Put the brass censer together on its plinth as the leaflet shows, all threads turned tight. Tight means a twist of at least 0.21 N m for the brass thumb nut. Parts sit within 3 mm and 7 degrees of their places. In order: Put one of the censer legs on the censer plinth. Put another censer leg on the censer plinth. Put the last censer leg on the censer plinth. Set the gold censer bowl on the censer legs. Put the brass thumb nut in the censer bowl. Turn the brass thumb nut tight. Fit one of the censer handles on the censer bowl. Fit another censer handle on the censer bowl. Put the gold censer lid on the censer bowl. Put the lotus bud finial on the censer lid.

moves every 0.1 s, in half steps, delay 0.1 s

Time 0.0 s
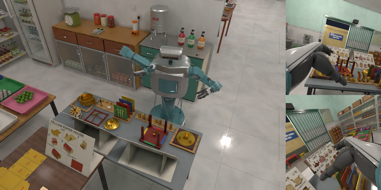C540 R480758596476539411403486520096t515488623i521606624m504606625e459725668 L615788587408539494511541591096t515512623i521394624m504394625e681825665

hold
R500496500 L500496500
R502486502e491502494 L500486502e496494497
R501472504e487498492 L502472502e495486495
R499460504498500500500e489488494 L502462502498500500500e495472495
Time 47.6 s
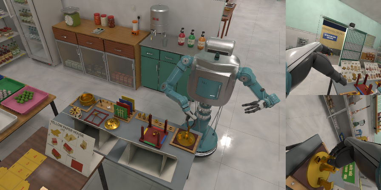C540 R592824531481590461591501458011t516533625i521560625m504558626e552795621 L670745501409539513530541586096t515512623i521394624m504394625e751785561

R498512498498500500500
R500510500
R500510500
R500510500
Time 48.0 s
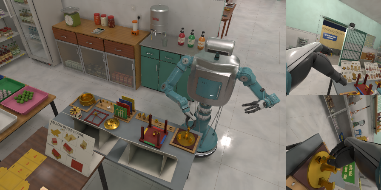C540 R592826531481590461591501458011t516533625i521560625m504558626e552795622 L670745501409539513530541586096t515512623i521394624m504394625e751785561

R500510500
R500512500
R500500500
hold
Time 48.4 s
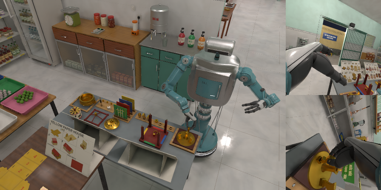C540 R592828530481590460591500458010t516533625i521559625m504558626e553795622 L670745501409539513530541586096t515512623i521394624m504394625e751785561

hold
hold
hold
hold
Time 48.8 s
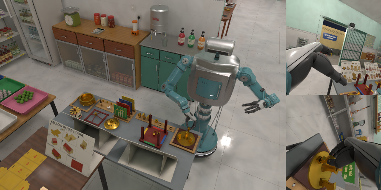C540 R592827531481590461591501458011t516533625i521559625m504558626e552795622 L670745501409539513530541586096t515512623i521394624m504394625e751785561

R498492500
R498484500
R500480500
R502482500
R500488500
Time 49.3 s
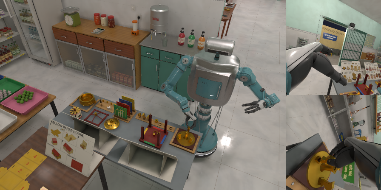C540 R592825531481590461591501458011t516533625i521559625m504558626e552795621 L670745501409539513530541586096t515512623i521394624m504394625e751785561

hold
hold
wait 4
R500502500
R502506502
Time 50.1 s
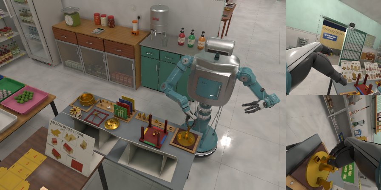C540 R592824530481590461591501458011t516533625i521559625m504558626e552794621 L670745501409539513530541586096t515512623i521394624m504394625e751785561

R501510504500502498500
R499510504t501516495m500493496
R499510504
R500510502502500500500
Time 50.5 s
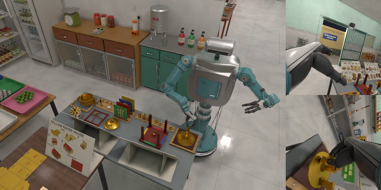C540 R592826531482590461590500457011t516533625i521559625m504558626e552795622 L670745501409539513530541586096t515512623i521394624m504394625e751785561

R500510502
R500508500
R500510500
R500510500
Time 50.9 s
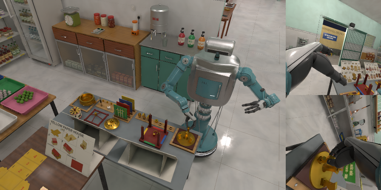C540 R592828531482591462590500457011t516533625i521559625m504558626e552795623 L670745501409539513530541586096t515512623i521394624m504394625e751785561

R500510500
R500510500
R500510500
R500510500
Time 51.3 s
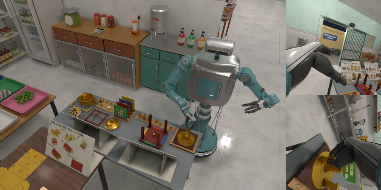C540 R592830531482591462590500457011t516533625i521559625m504558626e553796623 L670745501409539513530541586096t515512623i521394624m504394625e751785561

R500508500
R500500500
hold
hold
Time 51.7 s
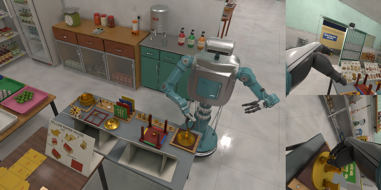C540 R592831531482590462590500457011t516533625i521559625m504558626e553796623 L670745501409539513530541586096t515512623i521394624m504394625e751785561

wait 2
R500500500
Rt501514495i499492497m501494497 Lt500499500i500501500m500502500
R500500502t500506498i500497499m500498499 Lt500493501i500507501m500507500
Rt500499500i500501500m500501500 Lt500489501i500512501m500512500
Rt500499500 Lt500485501i500514501m500512500
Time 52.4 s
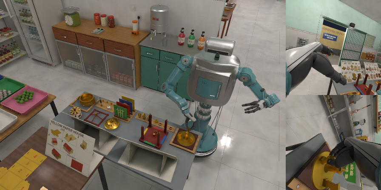C540 R592831531482591462590500457011t516533625i521560625m504559626e553796623 L670745501409539513530541586096t515510624i521397625m504396625e751785561

Rt500498500i500502500m500502500 Lt500487500i500512500m500512500
Rt500498500i500502500m500502500 Lt500488500i500511500m500512500
Rt500496500i500505500m500505500 Lt500487500i500511500m500512500
Rt500495500i500506500m500507500 Lt500487500i500512500m500512500
